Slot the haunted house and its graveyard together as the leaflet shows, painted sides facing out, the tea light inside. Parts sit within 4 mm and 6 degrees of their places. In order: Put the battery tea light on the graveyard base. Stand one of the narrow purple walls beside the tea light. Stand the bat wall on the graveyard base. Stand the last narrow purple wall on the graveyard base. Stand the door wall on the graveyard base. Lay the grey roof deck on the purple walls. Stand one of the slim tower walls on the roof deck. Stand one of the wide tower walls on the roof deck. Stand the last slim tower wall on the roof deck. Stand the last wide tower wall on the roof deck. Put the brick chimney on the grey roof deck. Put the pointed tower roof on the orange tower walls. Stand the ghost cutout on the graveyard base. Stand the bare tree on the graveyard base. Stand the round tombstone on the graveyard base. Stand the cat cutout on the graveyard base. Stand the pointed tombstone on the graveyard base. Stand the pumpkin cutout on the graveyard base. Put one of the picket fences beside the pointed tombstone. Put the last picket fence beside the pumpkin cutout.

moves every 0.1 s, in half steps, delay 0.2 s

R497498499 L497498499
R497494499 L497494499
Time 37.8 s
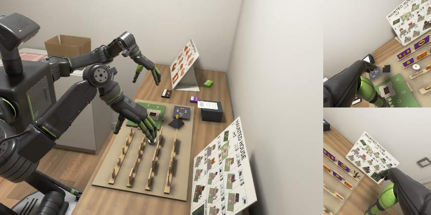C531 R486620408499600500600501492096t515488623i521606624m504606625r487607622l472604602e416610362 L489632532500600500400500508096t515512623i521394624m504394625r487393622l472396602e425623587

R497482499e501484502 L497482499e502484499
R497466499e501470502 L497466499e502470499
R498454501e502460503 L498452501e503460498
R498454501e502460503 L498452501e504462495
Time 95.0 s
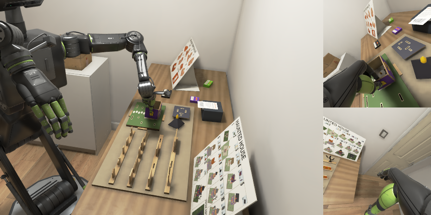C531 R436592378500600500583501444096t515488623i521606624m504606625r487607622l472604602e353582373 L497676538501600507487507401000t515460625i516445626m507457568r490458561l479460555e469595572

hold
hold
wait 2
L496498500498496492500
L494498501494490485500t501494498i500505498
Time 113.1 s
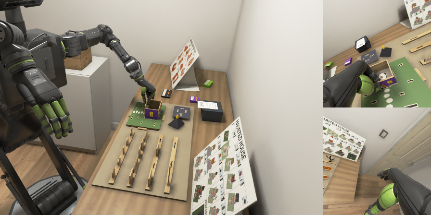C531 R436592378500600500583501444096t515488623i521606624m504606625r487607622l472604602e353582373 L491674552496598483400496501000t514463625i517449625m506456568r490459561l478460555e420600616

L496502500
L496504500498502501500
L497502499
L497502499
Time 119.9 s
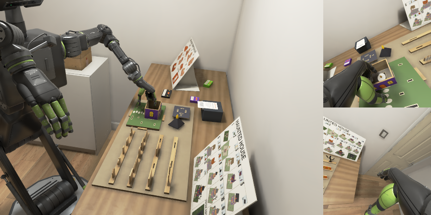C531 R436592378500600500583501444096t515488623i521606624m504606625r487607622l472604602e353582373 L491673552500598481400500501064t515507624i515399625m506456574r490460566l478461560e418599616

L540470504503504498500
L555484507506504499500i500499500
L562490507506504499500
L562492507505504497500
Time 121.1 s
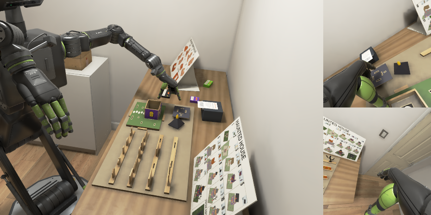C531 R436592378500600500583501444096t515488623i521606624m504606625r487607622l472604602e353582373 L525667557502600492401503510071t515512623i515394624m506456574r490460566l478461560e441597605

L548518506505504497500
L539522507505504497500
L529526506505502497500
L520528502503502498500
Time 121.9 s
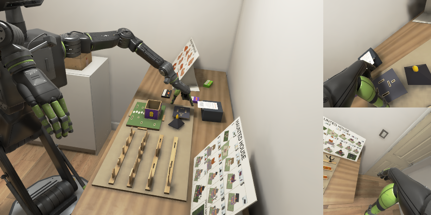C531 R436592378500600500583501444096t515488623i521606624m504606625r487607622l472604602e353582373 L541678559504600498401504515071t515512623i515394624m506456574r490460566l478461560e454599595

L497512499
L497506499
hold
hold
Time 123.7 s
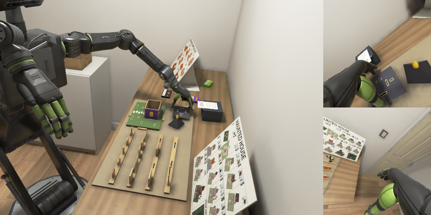C531 R436592378500600500583501444096t515488623i521606624m504606625r487607622l472604602e353582373 L542682559505600499401505516096t515512623i523396625m506403626r490460566l478461560e455600594

L497502499
L497510499
L497520499
L497530499e514506485
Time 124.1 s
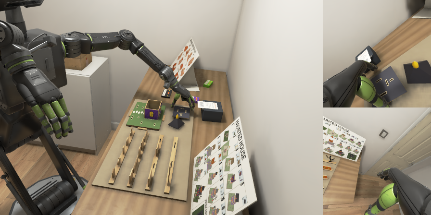C531 R436592378500600500583501444096t515488623i521606624m504606625r487607622l472604602e353582373 L542683559505600499401505516096t515512623i523397625m506394625r490460566l478461560e455600593

L497530499e515504482
L497522499
L496514500
hold
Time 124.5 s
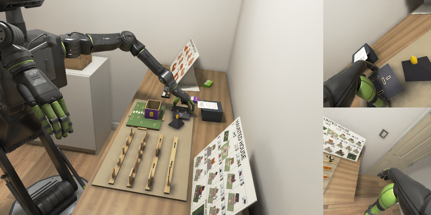C531 R436591378499600500583501444096t515488623i521606624m504606625r487607622l472604602e353582373 L542689559505600499401505516096t515512623i523397625m506394625r490460566l478461560e457601590

hold
hold
Lt500496501i501504500m500505500
Li501504500
Lt500493501i500501500m500505500
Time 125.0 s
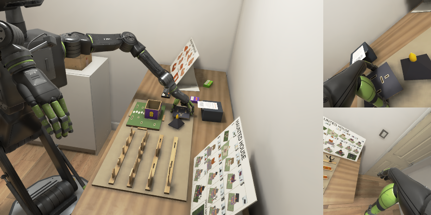C531 R436592378500600500583501444096t515488623i521606624m504606625r487607622l472604602e353582373 L542691559505600499401505516096t515511623i523398626m506395625r490460566l478461560e458601590

Lt500497501i500496499m500505500
Lm500505500
Lm500505500
Lt500492502i499500500m500501500
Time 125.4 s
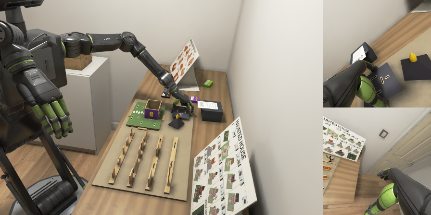C531 R436592378500600500583501444096t515488623i521606624m504606625r487607622l472604602e353582373 L542691559505600499401505516096t515510623i524399626m506400625r490460566l478461560e458601590

Lt500489503i500503501m500502501r500500497l501500497
Lt500489502m500503500
Lt500492502m500505501
L497492499t500493501m500506500r500500497l500500497
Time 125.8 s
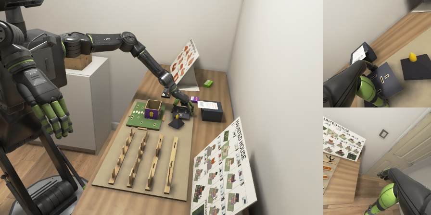C531 R436592378500600500583501444096t515488623i521606624m504606625r487607622l472604602e353582373 L542691559505600499401505516095t515508624i523397625m506399625r491460565l479461558e458601590

L497484499
L497476499
L497472499r499499498l500499498
L497476499
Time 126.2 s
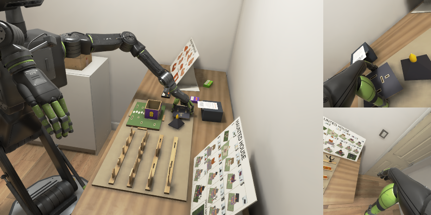C531 R436592378499600500583501444096t515488623i521606624m504606625r487607622l472604602e353582373 L542689559505600499401505515093t515507624i524398626m506399625r491460561l479461555e457601591

hold
Lr500499498l500499499
hold
hold
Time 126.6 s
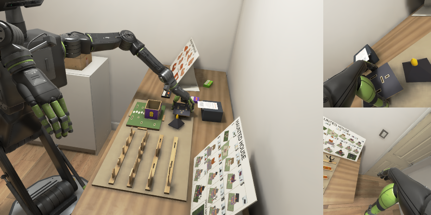C531 R436592378500600500583501444096t515488623i521606624m504606625r487607622l472604602e353582373 L542686559505600499401505516093t515507624i524398626m506399625r490459559l478459553e456600592

hold
L496478500
L493460500
L489448497497500499500
L482444497
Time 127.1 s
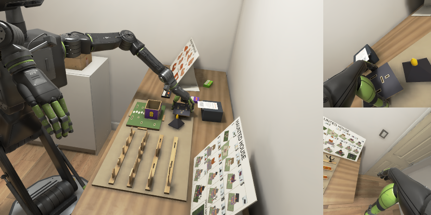C531 R436592378499600500583501444096t515488623i521606624m504606625r487607622l472604602e353582373 L541682559505600499401505515093t515507624i524398626m506399625r490458558l478459553e455599594

L471444494497500499500
L463450492
L454460490
L447468489498500501500
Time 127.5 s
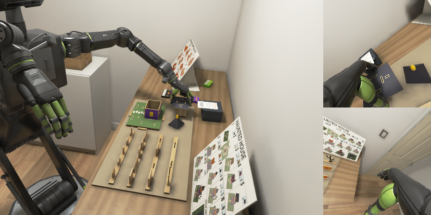C531 R436592378500600500583501444096t515488623i521606624m504606625r487607622l472604602e353582373 L537672558505600497401506515093t515507624i524398626m506399625r490458558l478459553e448597600

L443478487
L442484488497500499500
L439490487497500499500
L437496488
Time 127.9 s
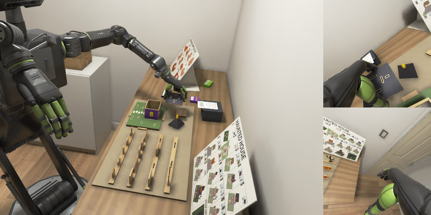C531 R436592378500600500583501444096t515488623i521606624m504606625r487607622l472604602e353582373 L526667556505600496401506515093t515507624i524398626m506399625r490458558l478459553e440597606

L439498487498500501500
L439500487497500502500e465506516
L439502487e466506518
L441504486497500499500e469506514
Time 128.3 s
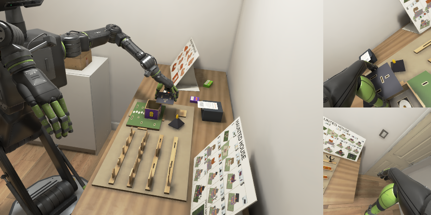C531 R436592378500600500583501444096t515488623i521606624m504606625r487607622l472604602e353582373 L512666553506600494401506515093t515507624i524398626m506399625r490458558l478459553e432597611

L444510489
L454514490498500501500
L472520496
L489520497
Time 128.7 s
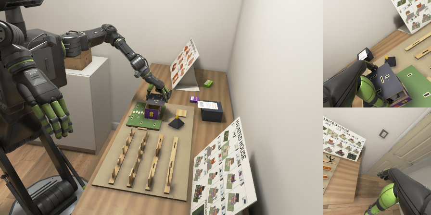C531 R436591378500600500583501444096t515488623i521606624m504606625r487607622l472604602e353582373 L502668551506600493401507515093t515507624i524398626m506399625r490458558l478459553e426598614

L497512499
L497502499
hold
hold
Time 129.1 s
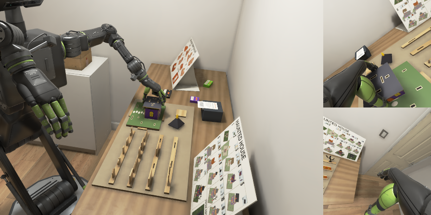C531 R436592378499600500583501444096t515488623i521606624m504606625r487607622l472604602e353582373 L500672550505600493401506515093t515507624i524398626m506399625r490458558l478459553e427598613

L497498499
L497500499499500498500t499494501i499502500
L498502501
L498502501
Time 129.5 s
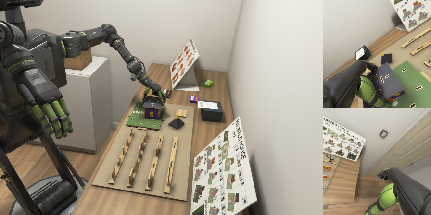C531 R436592378500600500583501444096t515488623i521606624m504606625r487607622l472604602e353582373 L499672550505600493401506515093t515507624i524398626m506399625r490458558l478459553e427598613

L497502499
L497502499
L497504499
L497504499
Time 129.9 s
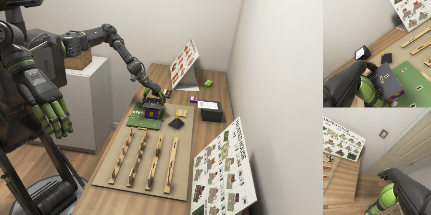C531 R436592378500600500583501444096t515488623i521606624m504606625r487607622l472604602e353582373 L499673550506600492401507515093t514507624i523398625m506400625r490458558l478459553e427598613

hold
hold
hold
L497500499
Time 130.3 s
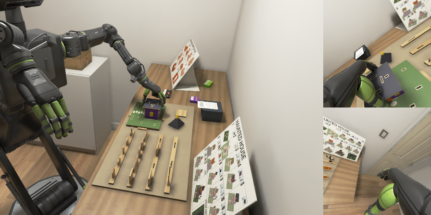C531 R436592378500600500583501444096t515488623i521606624m504606625r487607622l472604602e353582373 L499674550506600492401507515093t514507624i523398625m506400625r490458558l478459553e428598613

L497502499
L498502501
L498502501
hold
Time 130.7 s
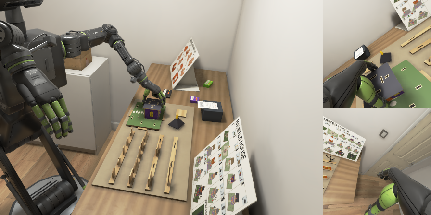C531 R436592378500600500583501444096t515488623i521606624m504606625r487607622l472604602e353582373 L500675550506600492401507514093t514507624i523399625m506400625r490458558l478459553e428598613

hold
Lt500496501m500504500
Lt500499500i500500501m500501500
Lt500501500i500499500m500499500
Lt500503499i500497499m500497500
Lt500505499i500496499m500495500
Lt501505499m500495500r500501503l500500502
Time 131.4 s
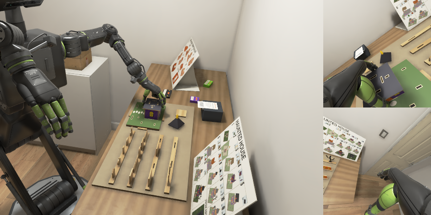C531 R436592378500600500583501444096t515488623i521606624m504606625r487607622l472604602e353582373 L499676550506600492401507515096t514509624i523397625m506398625r490458558l478459553e428598613

Lt501502499m500497500r500501504l500500503
Lt501500500l500500503
L497496499i501500500r500500504l500500503
L497486499
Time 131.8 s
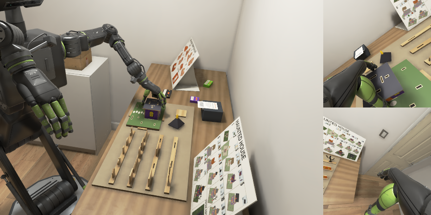C531 R436592378500600500583501444096t515488623i521606624m504606625r487607622l472604602e353582373 L499676550506600492401507515096t515513623i523394624m506394625r490459562l478459555e428598613

L497474499t500499500
L497464499r500500502l500500501
L497460499
L497472499
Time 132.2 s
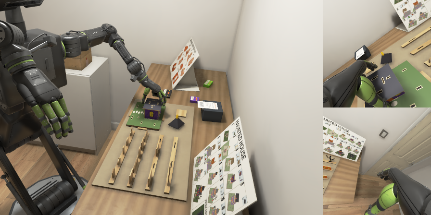C531 R436592378499600500583501444096t515488623i521606624m504606625r487607622l472604602e353582373 L499671550506600492401507514096t515512623i524394624m506394625r490459565l478459557e426598614

Ll501502502
hold
Ll501501501
hold
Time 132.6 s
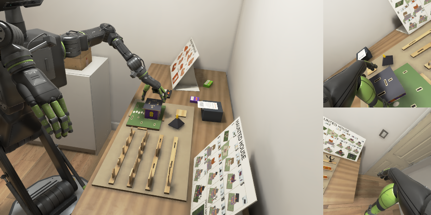C531 R436592378500600500583501444096t515488623i521606624m504606625r487607622l472604602e353582373 L499668550506600492401507515096t515512623i524394624m506394625r490459566l479461560e425598614

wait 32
Li498500500m500507500
Li496500500m498533495
Li493501500m499556473
Li493501500m500552457
Lm503530459
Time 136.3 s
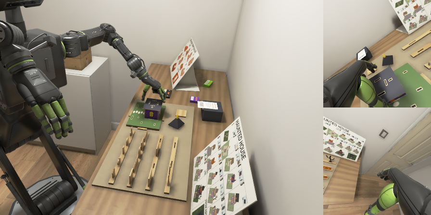C531 R436592378500600500583501444096t515488623i521606624m504606625r487607622l472604602e353582373 L499668550506600492401507515080t515512623i519394624m502439611r490459566l479461559e425598614

Lm502509477
hold
Lm500500494
Lm500500496
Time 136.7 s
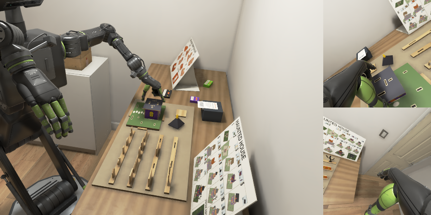C531 R436592378500600500583501444096t515488623i521606624m504606625r487607622l472604602e353582373 L499668550506600492401507515071t515512623i515394624m506456579r490459566l479461559e425598614

hold
hold
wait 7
L497486499t500485502i500507502
L498474497t500482502i500511502
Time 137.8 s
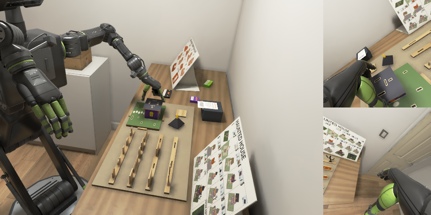C531 R436592378500600500583501444096t515488623i521606624m504606625r487607622l472604602e353582373 L499668550506600492401507515071t515512623i515394624m506456575r490459566l479461559e425598614

L495470480t500483501i500511501
L492476458501500502500t500488500i500512500
L491482438t500488500i500510500
L488488426503500501500t500486500i500511500
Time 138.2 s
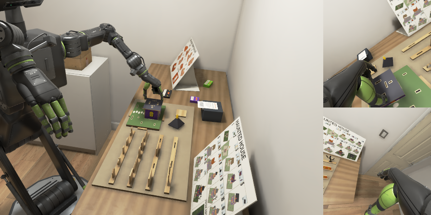C531 R436591379500600500583501444096t515488623i521606624m504606625r487607622l472604602e353582373 L499663546505600493401506514046t515493624i515408626m506456575r490459566l479461559e427597613

L488490421503500501500t500487500i500511500
L487492419502502503500t500490500i500511500
L487494419t500492500i500512500
L486496418503500501500t500492500i500512500
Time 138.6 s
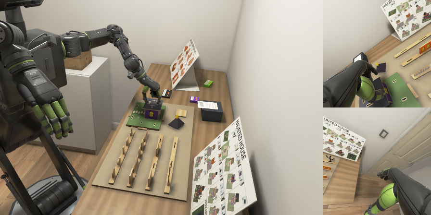C531 R436592378499600500583501444096t515488623i521606624m504606625r487607622l472604602e353582373 L497661530504600494401505515024t515478624i515422626m506456575r490459566l479461559e441597606

L486498418503500501500t500493500i500512500
Re500500500 L486498418t501492498i501511498m500500499r500500499e569488429
L486500418501500502500t500497500i500505500m500500499r500501500
L487500419503500501500t501488497i502513496r500500499l500500499
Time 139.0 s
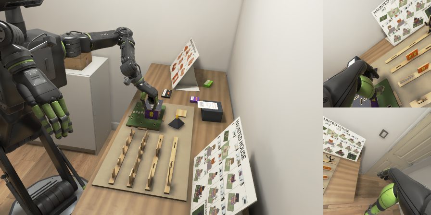C531 R436592378499600500583501444096t515488623i521606624m504606625r487607622l472604602e353582373 L494661512503600496401504515008t515470624i516436626m506456574r490459566l479461559e456596592

L487506419504500502500t499501501i499499501m500500501r500500501l500500501
L487510419m500500501
L486516422501502502500l500500501
L487522427501502502500e533506415
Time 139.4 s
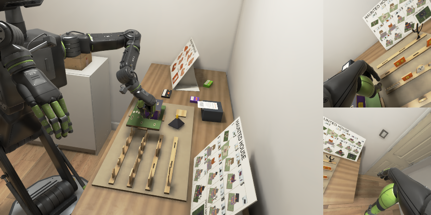C531 R436592378500600500583501444096t515488623i521606624m504606625r487607622l472604602e353582373 L492663494502600498401502515002t515466624i516440625m506456574r490460566l479461560e468595574

L490532436503500501500e526508419
L494538450503500501500t500501500
L494542466
L494542482
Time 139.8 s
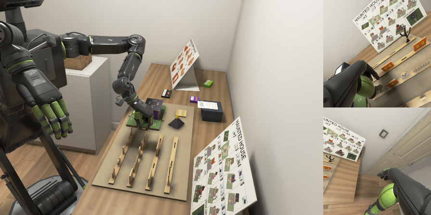C531 R436592378500600501583501444096t515488623i521606624m504606625r487607622l472604602e353582373 L490671479500600500401500516006t515469624i515438626m506456575r490460566l479461560e473597557

L497540495500500500500
L498534501
L498526501
L498518501
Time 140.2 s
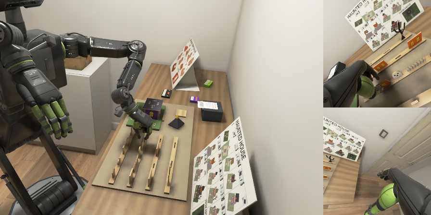C531 R436592378500600500583501444096t515488623i521606624m504606625r487607622l472604602e353582373 L489680478500600500401500516007t515469624i515438626m506456575r490460566l479461560e474602553

hold
hold
hold
hold
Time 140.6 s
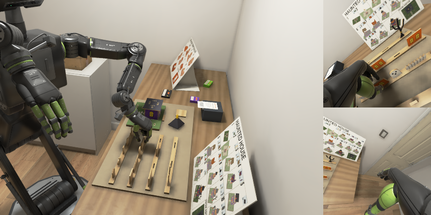C531 R436592378500600501583501444096t515488623i521606624m504606625r487607622l472604602e353582373 L489681478500600500401500516007t515469624i515438626m506456575r490460566l479461560e474604553

hold
L499500503
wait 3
Lt500494500i500506500
hold
Li501507500
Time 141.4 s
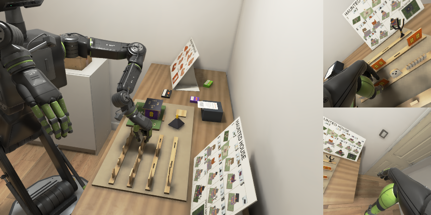C531 R436592378500600501583501444096t515488623i521606624m504606625r487607622l472604602e353582373 L489682478500600500401500516003t515467625i515440626m506456575r490460566l479461560e474604553

Lt500495500i501507500
Lt500495500i501506500
Lt500495500
Lt501497498i501505498m500500499r500500499l500500499
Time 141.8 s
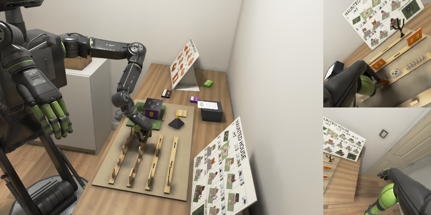C531 R436592378500600501583501444096t515488623i521606624m504606625r487607622l472604602e353582373 L489682478500600500401500516000t515462625i516446626m506456575r490460566l479461560e474604553

Lt501495498i501505498m500500497r500500497l500500497
Lt501495498
Li500502499m500500497r500500497
L498488501m500500497r500500497l501499498
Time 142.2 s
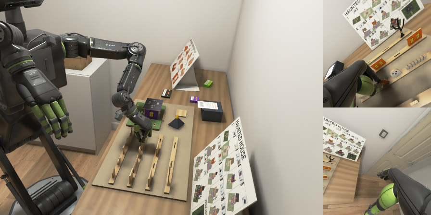C531 R436592378500600501583501444096t515488623i521606624m504606625r487607622l472604602e353582373 L489682478500600500401500516000t515464625i517449625m506456572r490460564l478461558e474604553

L498470501
L499452503500506500500e500472512
L500442507500518500500e497460527
L502436520499528498500
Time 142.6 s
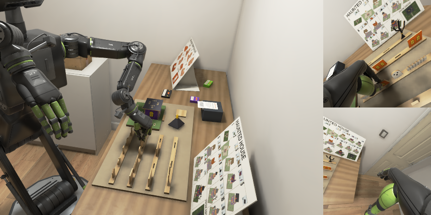C531 R436591378500600501583501444096t515488623i521606624m504606625r487607622l472604602e353582373 L490675478500600500402500519000t515464625i517449625m506456569r490460561l479460556e474601555

L503432536499534498500
L506434553499538498500
L507448566500538500500
L509460574498538501500
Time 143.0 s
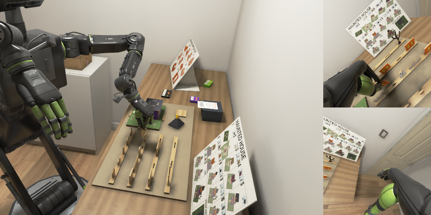C531 R436592378500600501583501444096t515488623i521606624m504606625r487607622l472604602e353582373 L491663485501600499409502540000t515464625i517449625m506456569r490460561l479460556e469593570

L510470580498538501500
L510478583499538498500
L510484583499538498500
L510490583499540498500
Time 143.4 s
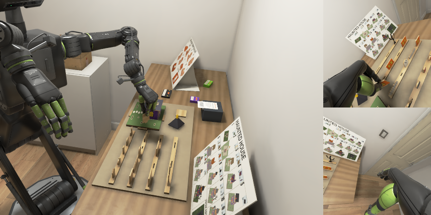C531 R436592378500600501583501444096t515488623i521606624m504606625r487607622l472604602e353582373 L493656502501600498423502564000t515464625i517449625m506456569r490460561l479460556e456593592

L510492583499540498500
L511496584500538500500
L511498584500538500500
L510498583499538498500
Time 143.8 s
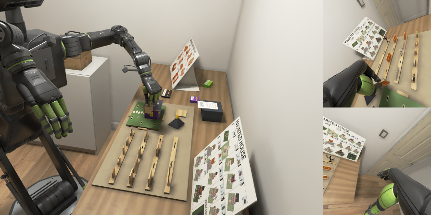C531 R436591378500600500583501444096t515488623i521606624m504606625r487607622l472604602e353582373 L496655522501600497448503585000t515464625i517449625m506456569r490460561l479460556e442597605

L511500584499540498500
L510500583500540500500
L510500583500540500500
L509502581499540498500e497508499
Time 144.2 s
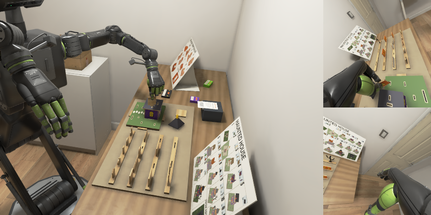C531 R436592378500600500583501444096t515488623i521606624m504606625r487607622l472604602e353582373 L498655538500600496471504595000t515464625i517449625m506456569r490460561l479460556e435598609

L508504579499538498500e504510495
L507506570500534500500e512500493
L506510561500530500500
L502516543500522500500
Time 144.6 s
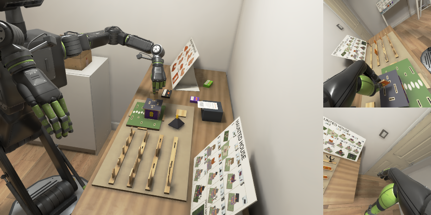C531 R436591379500600500583501444096t515488623i521606624m504606625r487607622l472604602e353582373 L501656555500600494498506600000t515464625i517449625m506456569r490460561l479460556e435599609

L501518521500512500500
L499514505
hold
L497500499502500499500
